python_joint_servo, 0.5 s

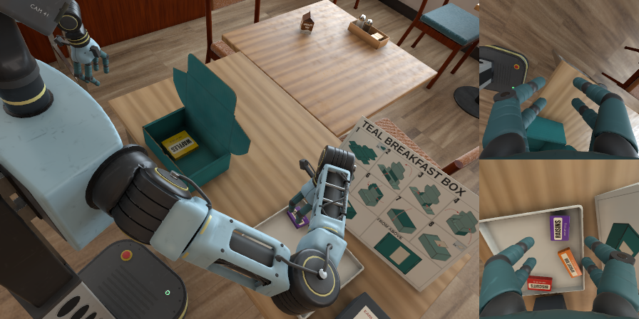R joints 35 68 -43 95 71 -86 44, 452 -405 98, 0 0 -100, 91 -41 0, 73, tips 18 -44 131, 19 45 131, -19 45 131, -19 -46 131. L joints 32 96 -48 125 80 -67 -126, 377 380 150, 14 0 -99, 93 34 13, 39, tips 19 28 131, 19 -28 131, -19 -28 131, -19 28 131. Torso joints 731. Base. Camera -73 -446 899, 53 29 -80, 60 -79 11
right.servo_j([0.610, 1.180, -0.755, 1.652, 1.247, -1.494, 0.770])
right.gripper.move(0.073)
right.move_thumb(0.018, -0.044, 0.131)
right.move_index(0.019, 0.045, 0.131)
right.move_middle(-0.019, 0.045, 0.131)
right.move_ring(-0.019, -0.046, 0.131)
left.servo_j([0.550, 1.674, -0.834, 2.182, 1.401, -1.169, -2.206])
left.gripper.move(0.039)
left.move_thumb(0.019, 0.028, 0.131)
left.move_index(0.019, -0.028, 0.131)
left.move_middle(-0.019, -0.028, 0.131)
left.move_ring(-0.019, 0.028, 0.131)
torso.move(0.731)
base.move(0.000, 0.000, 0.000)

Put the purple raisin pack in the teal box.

right.servo_j([0.575, 1.074, -0.805, 1.561, 1.157, -1.411, 0.773])
right.gripper.move(0.054)
right.move_thumb(0.018, -0.035, 0.131)
right.move_index(0.019, 0.035, 0.131)
right.move_middle(-0.019, 0.034, 0.131)
right.move_ring(-0.019, -0.035, 0.131)
left.move_thumb(0.019, 0.027, 0.131)
left.move_middle(-0.019, -0.029, 0.131)
left.move_ring(-0.019, 0.029, 0.131)
